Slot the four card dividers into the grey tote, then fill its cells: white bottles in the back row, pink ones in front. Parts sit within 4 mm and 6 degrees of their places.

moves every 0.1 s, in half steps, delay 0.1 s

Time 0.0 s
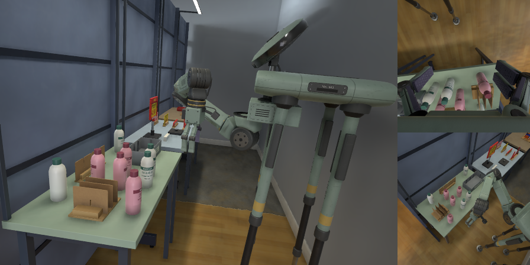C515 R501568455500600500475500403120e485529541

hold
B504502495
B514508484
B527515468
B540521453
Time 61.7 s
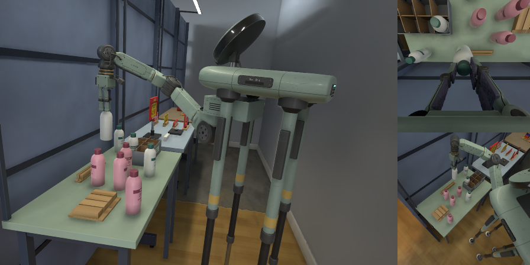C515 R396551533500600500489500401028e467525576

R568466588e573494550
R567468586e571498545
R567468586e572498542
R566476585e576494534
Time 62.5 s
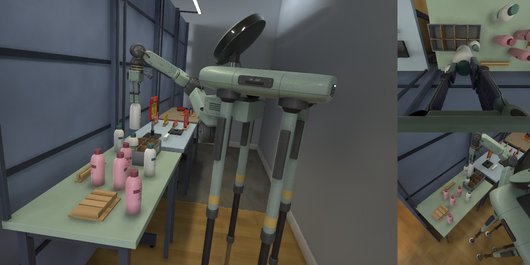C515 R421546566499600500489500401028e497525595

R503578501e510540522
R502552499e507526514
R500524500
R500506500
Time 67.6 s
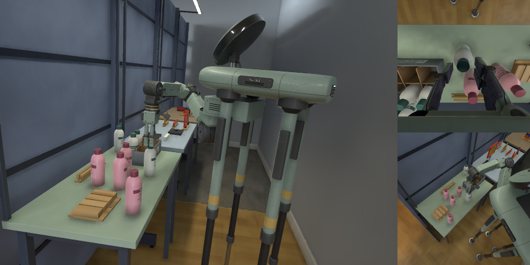C515 R451586516500600500489500401046e491534597

R500516500
hold
hold
hold
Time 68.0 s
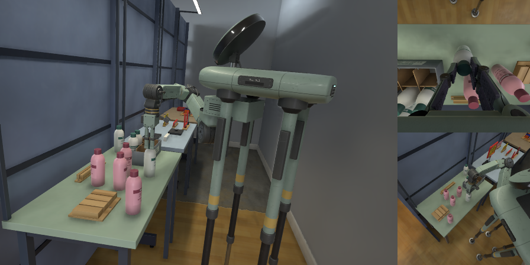C515 R451589516500600500489500401028e491535597

R501478502
R500452506500500500495
R502428525
R506418547
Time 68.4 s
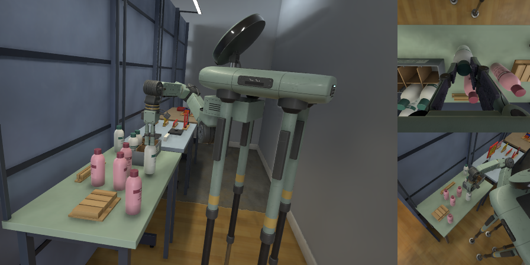C515 R452583517500600500489500401028e492534597

R509420571e561502521
R510430586e566510523
R511442596e570516524
R508450599e584498515
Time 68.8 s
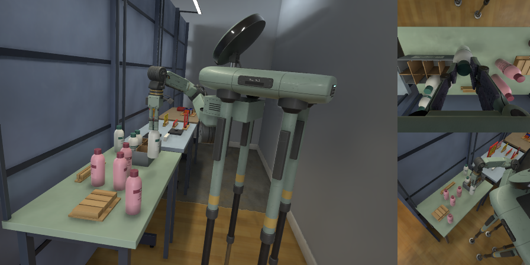C515 R453568532500600499489499401028e503535601

R500452600e591478504
R489450600e575470494
R477452595e537484495
R463452592e506494498
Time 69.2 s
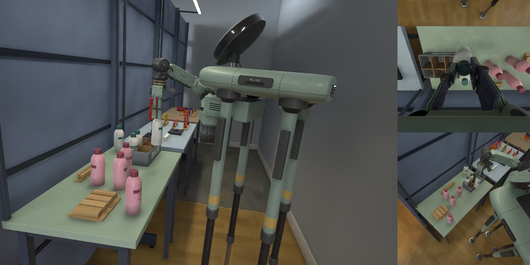C515 R453558552500600499489499401028e519532602

R448452585e480494497
R437452578e465484491
R426456571e458472483
R420466567e454468478
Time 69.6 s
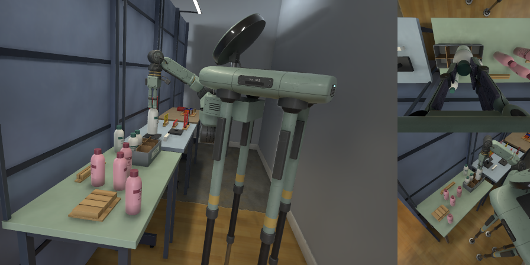C515 R442549569501600499489499401028e516531601

R417490566e452484483
R424522559e454506495
R447558542e474528509
R471578521e496540518
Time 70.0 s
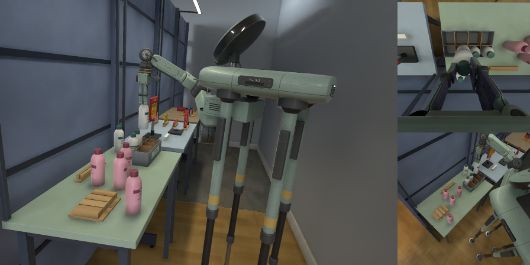C515 R427549582501600499489499401028e507528598

R488574507e507538519
R496552499
R499524498
hold
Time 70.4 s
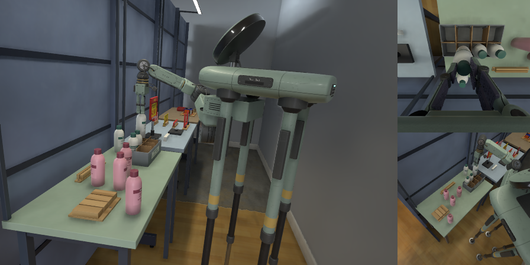C515 R425563584500600500489500401028e506535602

R500498500
hold
R500500500
R506506498
R509516497
R508534497
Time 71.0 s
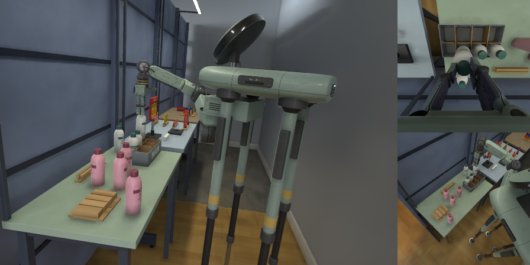C515 R425564584500600500489500401028e507535602

R504554499
R500572500
R500580500
R500572500
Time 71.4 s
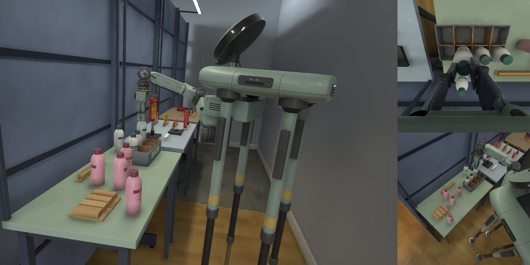C515 R426574583500600500489500401028e509541605

R500558500
R500538500
R502522499
R501508497
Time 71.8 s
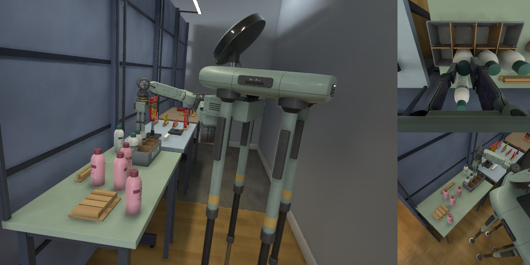C515 R426587583500600500489500401028e510548607

hold
R500502500
hold
R500504500500500500518
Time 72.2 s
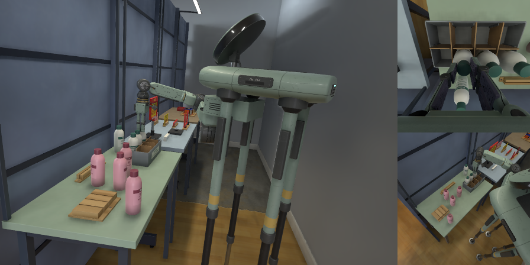C515 R426588583500600500489500401028e510548607

hold
R500500500
R500492500
R500484500
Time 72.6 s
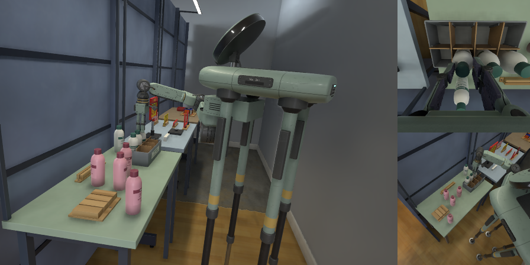C515 R426588583500600500489500401042e510548607

R500470500
R494458502
R474446503500502500500
R448444508500504500500
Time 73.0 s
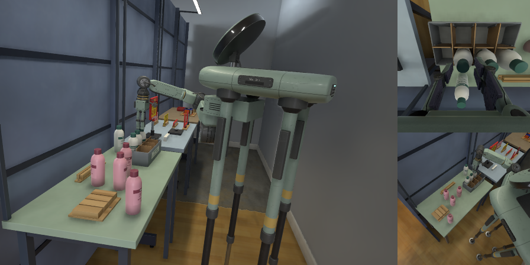C515 R426583583500600500489500401046e510546606

R423456511500506500500
R409472513500508500500
R402488516500508500500
R400498517501510502500
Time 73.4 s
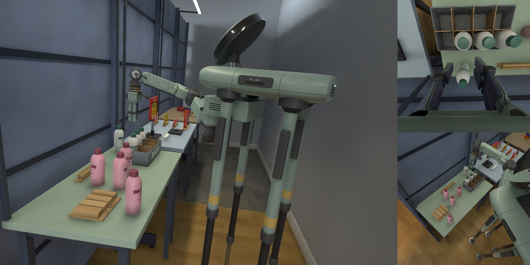C515 R412573585500600499485500401046e496540601

R410516515503508501500
R424530513503506501500
R451538507501504502500
R478538504
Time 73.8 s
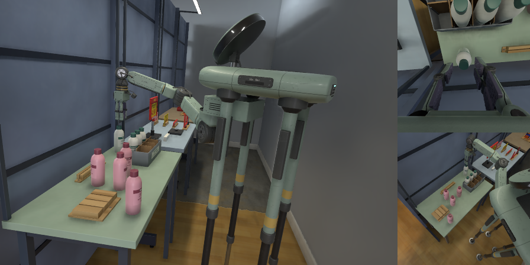C515 R394575588501600499480500402046e479541594

R497524503
hold
hold
hold
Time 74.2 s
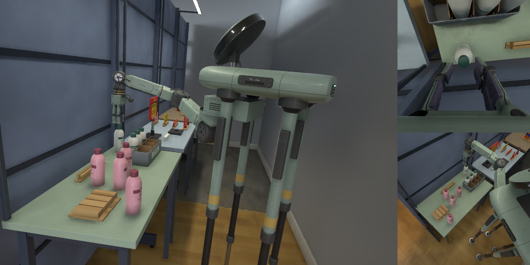C515 R391581589500600499479499402046e478543594

R500514500
R500530500
R500540500
R500536500500500500477
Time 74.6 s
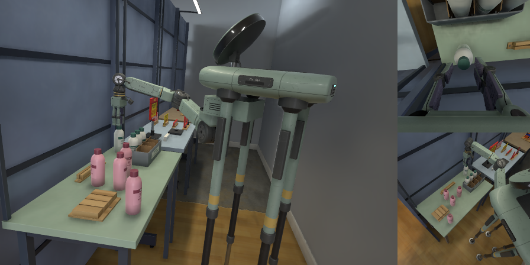C515 R391584589500600500479500402046e478545595

R500526500
R500514500
R500506500
hold
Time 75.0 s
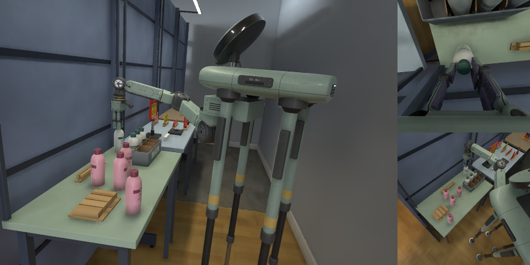C515 R391589589500600500479500402029e479547596

hold
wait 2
R500482500
R503460503
R512430510
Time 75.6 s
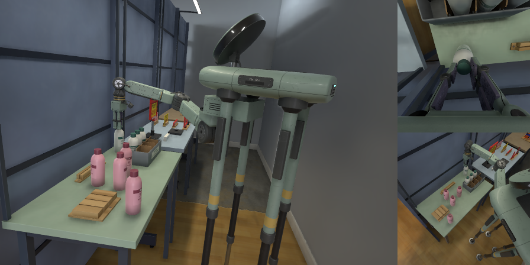C515 R391588589500600500479500402028e479547596

R523414522
R537420538
R552436549
R568446552
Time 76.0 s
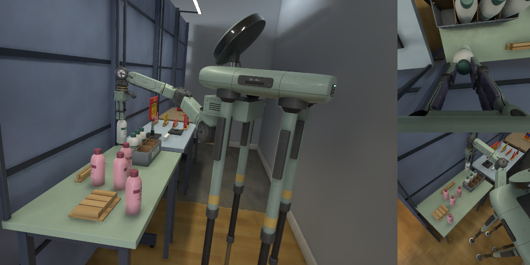C515 R395574593500600500479500402028e481540595

R579450544
R587452524
R589456506
R586468492
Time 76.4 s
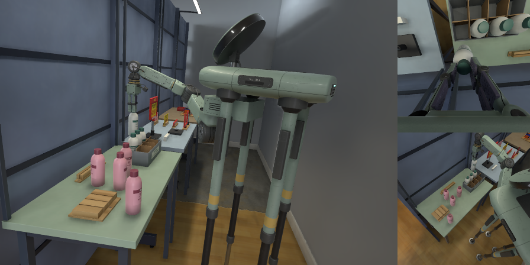C515 R410563602499600500479500402028e495536599

R581482488
R554504489
R521520494
R503522497
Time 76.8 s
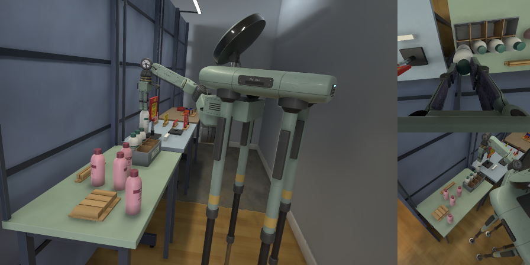C515 R426560600499600500479500402028e509535602

hold
hold
hold
R500506500
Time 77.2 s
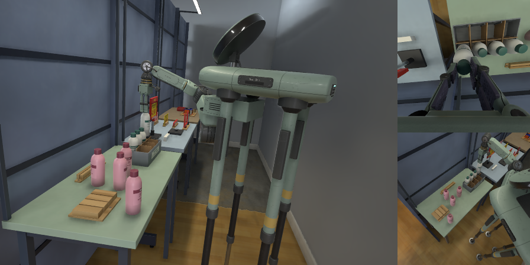C515 R427563600500600500479500402028e510536603

R500516500e507504502
R501536502e510512505
R500554500
R500572500
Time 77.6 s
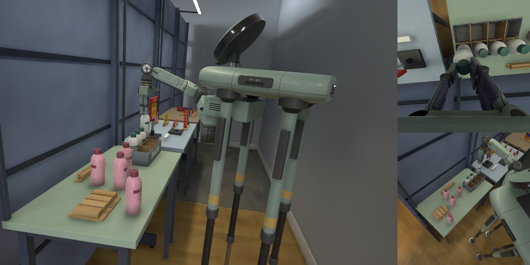C515 R426566600500600500479500402028e511537603

R500580500
R500572500
R500560500
R500536500
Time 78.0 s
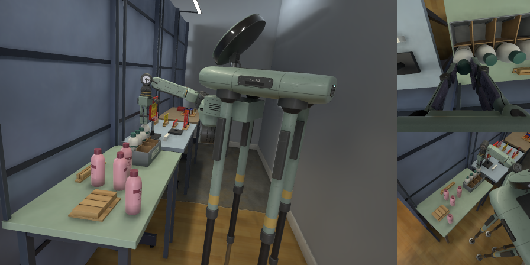C515 R426582600500600500479500402028e513545606

R502520499
R500508500
R500502500
hold
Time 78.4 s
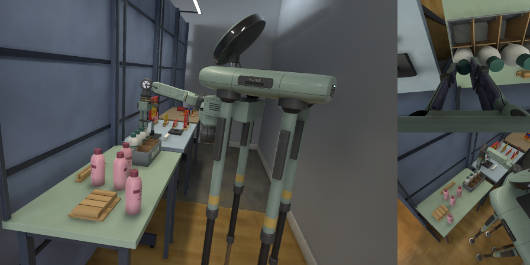C515 R426588600500600500479500402028e514548607

hold
R500502500500500500518
R500500500
R500494500
R500486500
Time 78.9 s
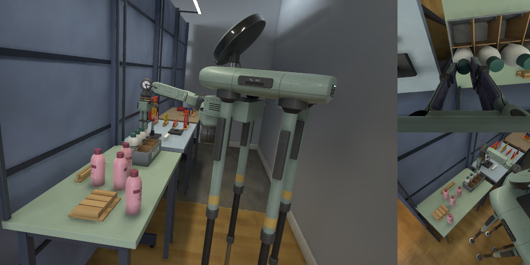C515 R426588600500600500479500402032e514548607

R499468496
R498452488
R491444457
R485450423500498500500
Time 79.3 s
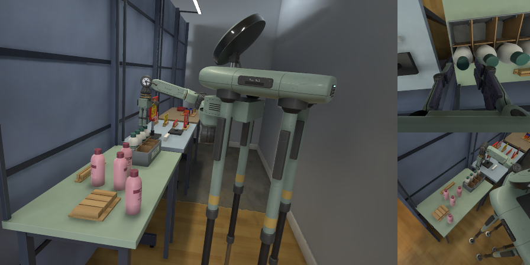C515 R426582599500600500479500402046e513545606

R477464396500496500500
R478480391500496500500
R477490389
R476494385500498500500
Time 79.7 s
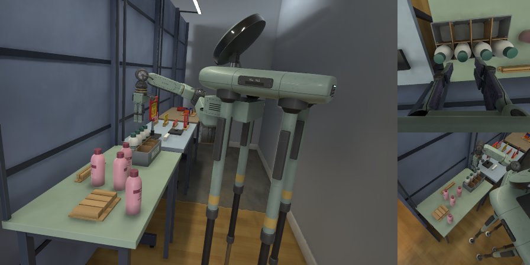C515 R422574581500600500481500402046e506540603

R477498387500496500500e444476475
R477498387e443476472
R477498387e438480469
R475498384498498501500e434480464
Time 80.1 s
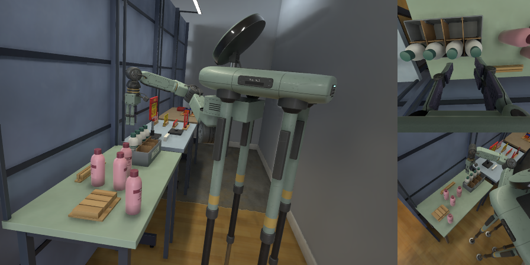C515 R417573557500600501483501401046e495535598

R477498387498496501500
R477498387
R476496385498496501500
R475496384
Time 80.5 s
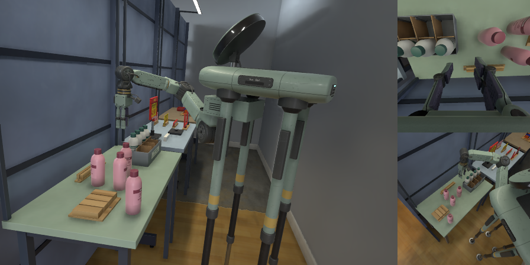C515 R412573534500600501485501401046e481531590

R476498385500496500500e425498438
R477500389e419512435
R477502387498496501500
R477506389498496501500
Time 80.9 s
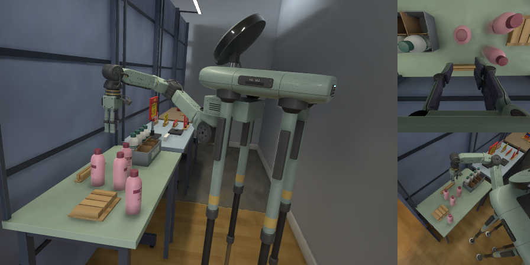C515 R407572510500600501487501401046e464530577

R479516395
R480526403
R486536437
R494538470
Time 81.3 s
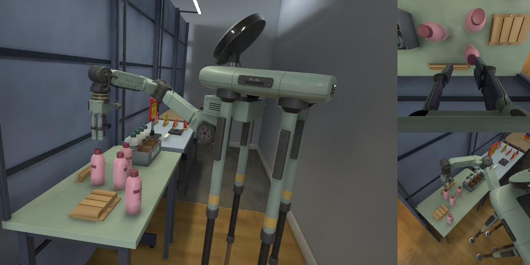C515 R403575488500600501489501401046e452530562

R498526494
R500510500
hold
hold
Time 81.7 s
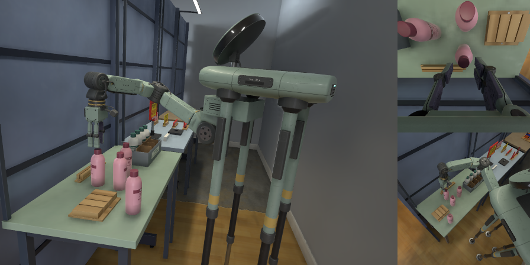C515 R402581484500600500489500401046e450533560

R500514500
R500530500
R498538501
R498538501500500500477
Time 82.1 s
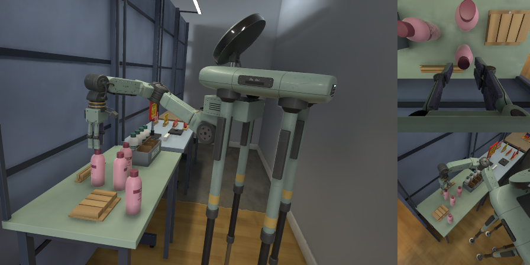C515 R402583484500600500489500401046e449534560

R500526500
R502514499
R500504500
hold
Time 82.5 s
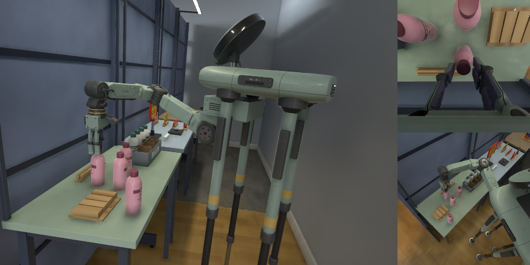C515 R402589484500600500489500401035e449537561

hold
hold
R500502500500500500495
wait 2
R500478500
R500454500
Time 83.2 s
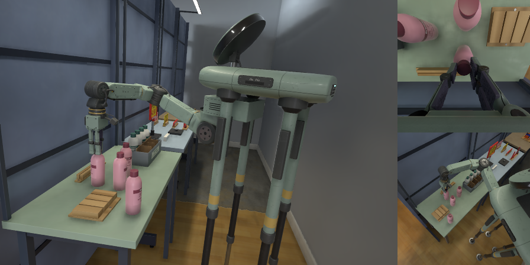C515 R402589484500600500489500401028e449537561

R499422498
R502400499
R504388505
R507392514
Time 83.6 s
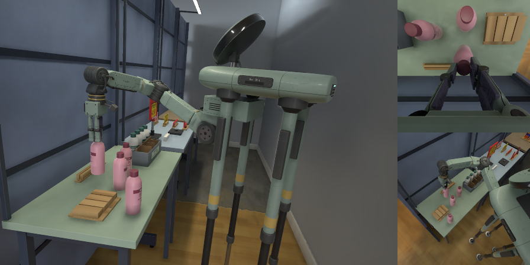C515 R402573484500600500489500401028e450531559

R515396531
R526408548
R537424567e548468540
R544442580e556478554
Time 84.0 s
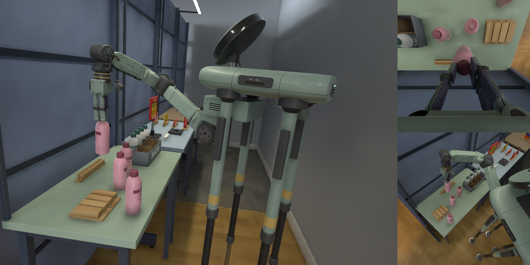C515 R406552492500600500489500401028e455523560

R547458589e559488564
R549468595e560498568
R552478596e561506569
R552484598e562512567
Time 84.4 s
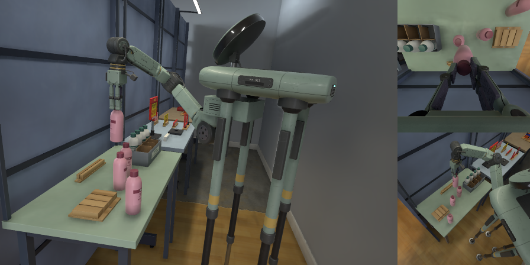C515 R416544510499600500489500401028e467520572

R552488598e566516566
R552490596e566518559
R552496598e576516558
R551506594e583514553
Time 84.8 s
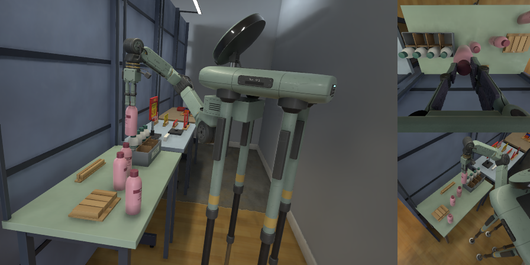C515 R427542530499600500489500401028e481523586

R548526593e583528553
R542546581e582528545
R528570556e572524536
R516578528e548526527
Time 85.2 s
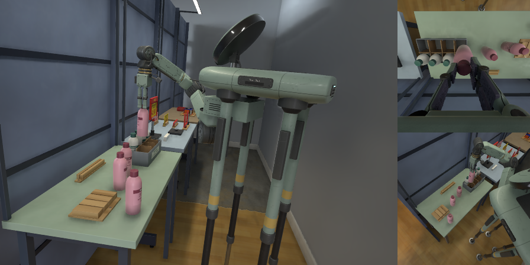C515 R436549548499600500489500401028e498528596

R506570511e522530520
R501550504e507526512
R500524500e503514508
Re499504503
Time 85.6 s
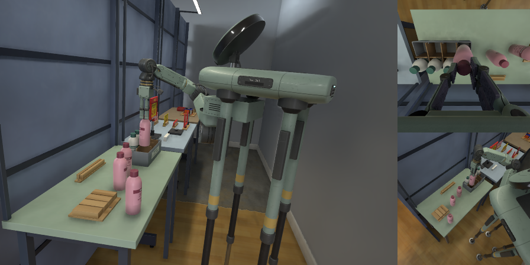C515 R437562550500600500489500401028e504533601

hold
R500498500
R500500500
R500506500
R502516499
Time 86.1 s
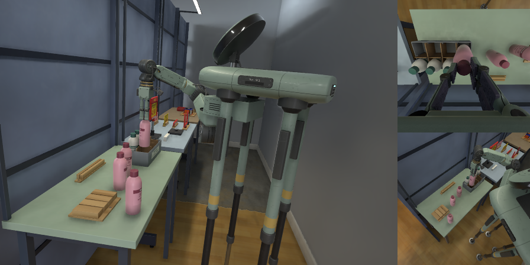C515 R437563550500600500489500401028e504534601

R503534501
R501554502
R500572500e507532512
R499580498e516516509
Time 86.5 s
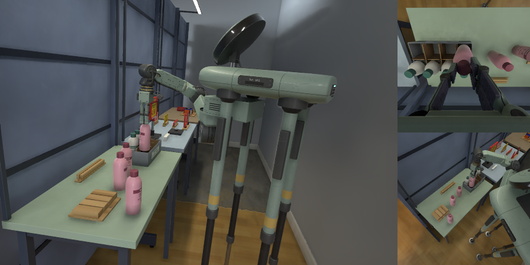C515 R437570550500600500489500401028e505538603

R502572499e520498503
R501556502e516498503
R500538500
R500522500
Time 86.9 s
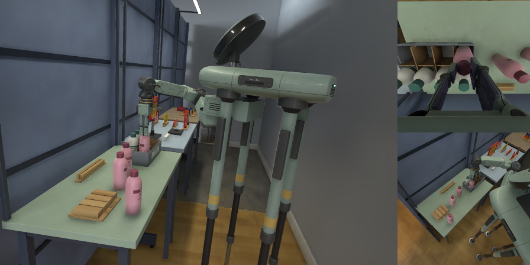C515 R437585550500600500489500401028e508540604

R502508499
hold
hold
hold
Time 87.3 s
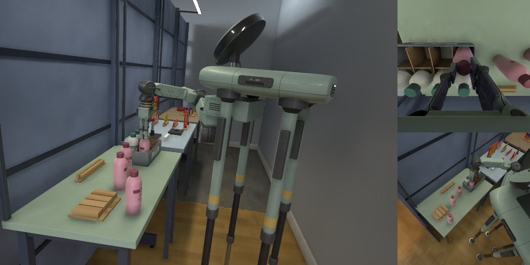C515 R438588550500600500489500401028e508541604

R500502500500498500518
R500500500
R500494500
R500484500
R499466496
